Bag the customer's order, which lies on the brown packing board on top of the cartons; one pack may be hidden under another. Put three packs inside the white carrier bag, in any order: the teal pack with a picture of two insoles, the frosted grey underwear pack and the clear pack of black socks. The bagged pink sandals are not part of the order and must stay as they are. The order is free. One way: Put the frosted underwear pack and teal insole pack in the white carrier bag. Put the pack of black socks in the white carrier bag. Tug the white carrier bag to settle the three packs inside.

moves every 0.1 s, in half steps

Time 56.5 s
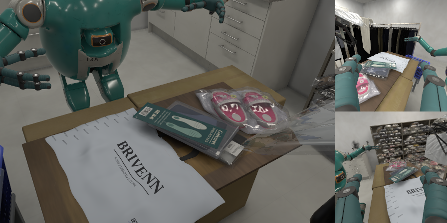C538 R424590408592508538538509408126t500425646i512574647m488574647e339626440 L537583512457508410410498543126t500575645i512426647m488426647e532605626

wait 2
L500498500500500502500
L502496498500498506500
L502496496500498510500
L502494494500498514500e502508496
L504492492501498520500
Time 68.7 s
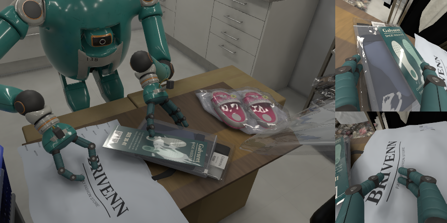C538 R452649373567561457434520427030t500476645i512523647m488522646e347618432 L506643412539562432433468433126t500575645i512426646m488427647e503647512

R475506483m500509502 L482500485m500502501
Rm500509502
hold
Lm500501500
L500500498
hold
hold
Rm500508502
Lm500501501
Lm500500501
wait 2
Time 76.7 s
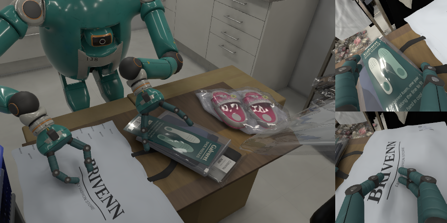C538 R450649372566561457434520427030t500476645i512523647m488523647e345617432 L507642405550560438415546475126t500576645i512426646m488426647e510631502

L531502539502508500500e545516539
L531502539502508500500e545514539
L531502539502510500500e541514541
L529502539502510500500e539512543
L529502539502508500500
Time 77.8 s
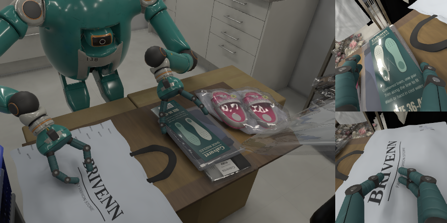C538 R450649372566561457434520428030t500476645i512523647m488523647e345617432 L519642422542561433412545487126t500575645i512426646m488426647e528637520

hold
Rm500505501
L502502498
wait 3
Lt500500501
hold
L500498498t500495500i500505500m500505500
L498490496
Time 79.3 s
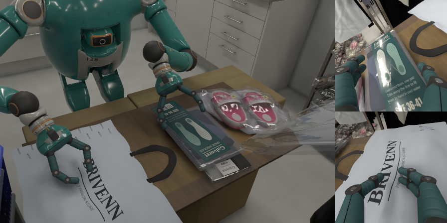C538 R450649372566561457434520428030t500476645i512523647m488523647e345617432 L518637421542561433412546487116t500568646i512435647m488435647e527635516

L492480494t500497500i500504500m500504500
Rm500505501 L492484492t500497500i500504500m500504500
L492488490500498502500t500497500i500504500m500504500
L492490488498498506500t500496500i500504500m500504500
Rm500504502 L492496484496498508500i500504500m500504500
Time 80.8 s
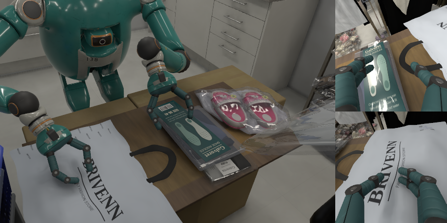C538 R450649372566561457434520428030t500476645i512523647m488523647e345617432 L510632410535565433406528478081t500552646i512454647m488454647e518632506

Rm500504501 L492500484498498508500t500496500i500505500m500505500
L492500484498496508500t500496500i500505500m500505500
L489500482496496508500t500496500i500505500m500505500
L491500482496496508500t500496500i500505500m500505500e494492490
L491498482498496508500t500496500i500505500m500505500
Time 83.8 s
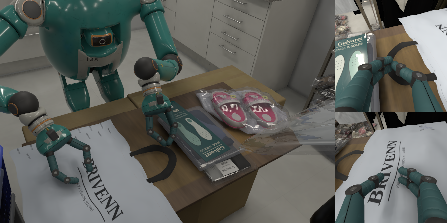C538 R449649372566561457434520428030t500476645i512523647m488523647e345617432 L505647401529567432405511471000t500507646i512495647m488495647e510636505

L502524500t500483491i500514493m500514493
L502520498t500475485i500521489m500521489
Lt500477485
L500504500
Rm500504501 Lt500479486
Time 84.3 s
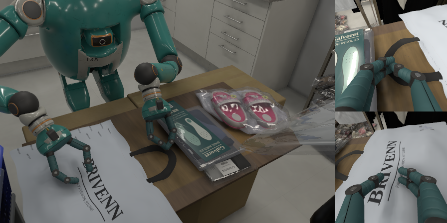C538 R449649372566561457434520428030t500476645i512523647m488523647e345617432 L505650401529567432405511471000t500502643i512500645m488500645e510638506

hold
hold
L500506500
L500510500
hold
hold
L500504498
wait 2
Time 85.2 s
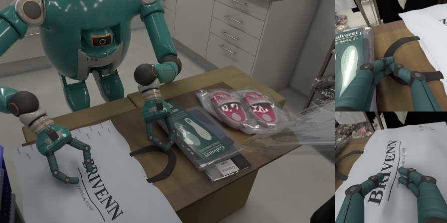C538 R450649372566561457434520428030t500476645i512523647m488523647e345617432 L505651401529567432405512471000t500502643i512500645m488500645e510638507

Rm500504500 L496504494
L488504488
L484506484
L482506485
L482506485500500500500
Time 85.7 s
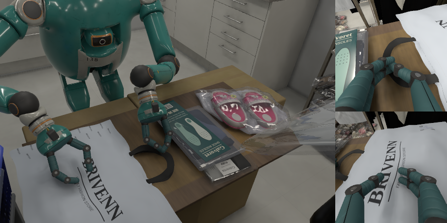C538 R450649372566561457434520428030t500476645i512523647m488524646e345617432 L502651398529567432405512471000t500502643i512500645m488500645e508637504

Rm500503501 L482506485
L482506485
L484506486
L494506496
Rm500503502 L506506506
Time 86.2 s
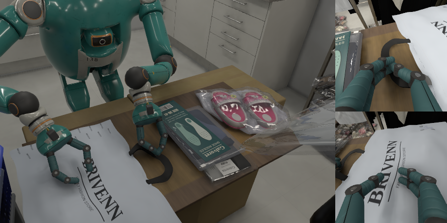C538 R450649372566561457434520428030t500476645i512523647m488523646e345617432 L498651396529567431405512471000t500502643i512500645m488500645e504636502

L516508512
Rm500503502 L520508513m500517490e518504513
L520506513
Rm500503501 L520506513
L510504506
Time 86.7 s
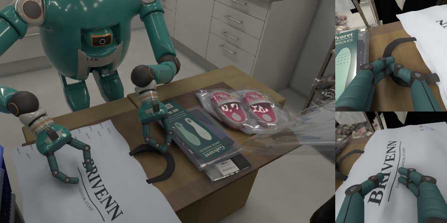C538 R449649372566561457434520428030t500476645i512523647m488523647e345617432 L503651399529567431405512471000t500502643i512500645m488501645e508637505

L498502496
L488502488
L482502485
L482502485
L482502485
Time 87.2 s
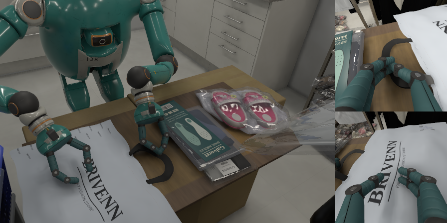C538 R449649372566561457434520428030t500476645i512523647m488523647e345617432 L500651396529567432405512471000t500502643i512500645m488501645e506636503

Rm500503500 L482502485
L482502485
L488502488
hold
Lt500482489i500515492m500515492
Lt500480487i500517490m500516490
Lm500517490
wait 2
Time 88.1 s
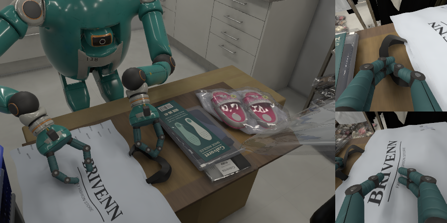C538 R450649372566561457434520428030t500476645i512523647m488523646e345617432 L496651394529567432405512471000t500502643i512500645m488501645e503634500

R504482516498498504500m500503501 L500502500500504500500
R509460532492494508500 L500502500500506502500
R513458534484488510500m500499500 L500502500498508502500
R513478532480486515500 L502502500498508502500
R513490530478484517500 L502502500500508502500
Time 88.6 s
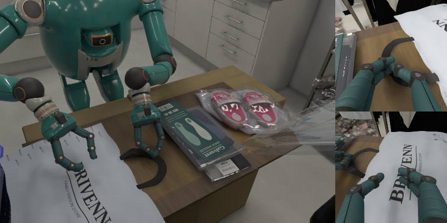C538 R452643378564562455438507421031t500476645i512523647m488525647e345613431 L496651394524567429403510476000t500502643i512500645m488501645e504635502

R515494528475484519500m500498500 L502504500500508502500
R515498528475484519500 L500504500498508504500
R515498528475482519500 L500504500500510502500
R515498528475482519500 L502504500500510502500
R513498528475482521500 L502504500500508502500e516500506
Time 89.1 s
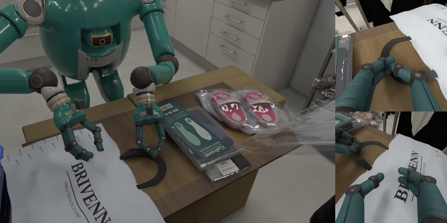C538 R456641386561562450453478415030t500476645i512523647m488523647e347612429 L496651394517566427402508484000t500502643i512500645m488501645e507636503

R515498528475482519500 L500504500500508502500
R515498528477484519500 L500504500500508502500
R515498528477484519500 L502504500500508504500
R513498528475482519500 L500504500498510504500
R513498528475482519500 L500506500498510502500
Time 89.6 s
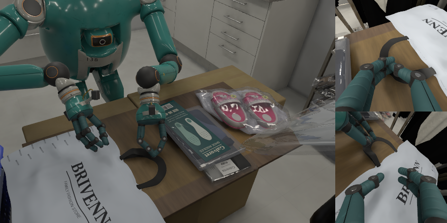C538 R459641393558560446474450417030t500476645i512523647m488523647e351611427 L496651394510566425400505492000t500502643i512500645m488501645e510636505

R515498530475482519500 L502506500500508502500
R515500528475484519500 L502506500500508502500
R513500528477484521500 L502506500500508502500
R513498528477482521500 L500506502500508502500
R515498528475482519500 L500506500500508502500
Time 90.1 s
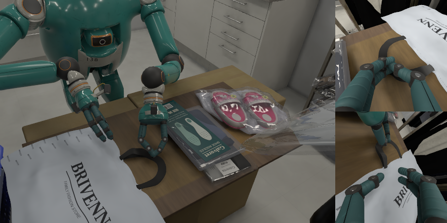C538 R463640401557558441498430429030t500476645i512523647m488523647e356611425 L496651394503565424400503499000t500502643i512500645m488501645e512636506

R515498528475484519500 L500506500500510502500
R515500526477484519500 L502506500500510504500
R519502521478484517500e524494493 L502506500500508504500
R522508515482488513500e531452479 L502506500500508502500
R522510503490492508500e537414471 L500506502500508502500
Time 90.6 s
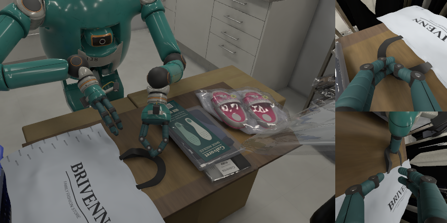C538 R468640407557553437519417447030t500476645i512523647m488523647e363607422 L496651394495564424400501507000t500502643i512500645m488501645e514636507

R512506494e523436481 L502506502500508502500
R504502496e506474494
L500506500
R500500498500500500500
hold
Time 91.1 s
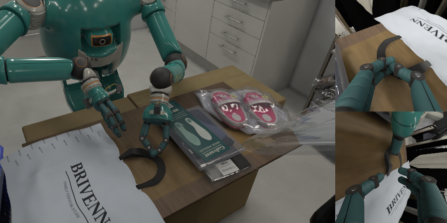C538 R469641407557554437521417448030t500476645i512523647m488523647e366598420 L496651394492564423401500511000t500502643i512500645m488501645e515636508

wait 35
R502502498
R508506490504496496500
R513512480508490492500
R513514476510488492500
R515514476508490492500
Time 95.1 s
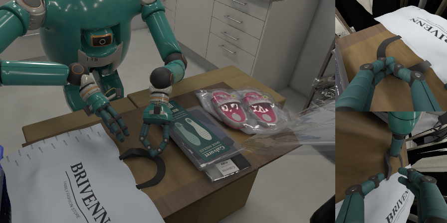C538 R472644403563554444521419445030t500476645i512523647m488523647e364598420 L496651394492564423401500511000t500502643i512500645m488501645e515636508

R515510476506494494500
R515506478
R515502480
R513500480500498500500
R513500480
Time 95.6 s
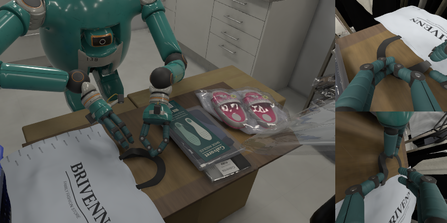C538 R476645397566553447520420444030t500476645i512523647m488523647e365599420 L496651394492564423401500511000t500502643i512500645m488501645e515636508

R513500480
R513500480
R513498480
R513496480
R513494482
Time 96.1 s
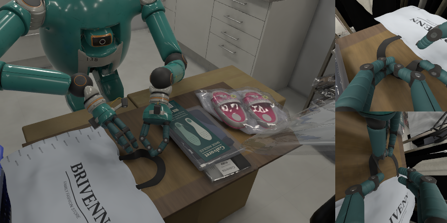C538 R480644391566553447520420444030t500476645i512523647m488523647e368598419 L496651394492564423401500511000t500502643i512500645m488501645e515636508

R515494482
R513496482
R508498490
R502498496
hold
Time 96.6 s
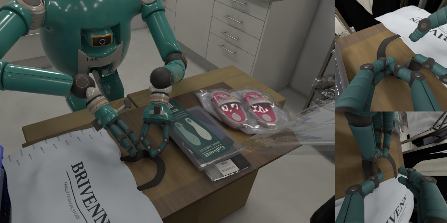C538 R482643388566553447520420444030t500476645i512523647m488523647e370598419 L496651394492564423401500511000t500502643i512500645m488501645e515636508

hold
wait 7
R492498514
R485494528498498500500
R481498533
R483504531
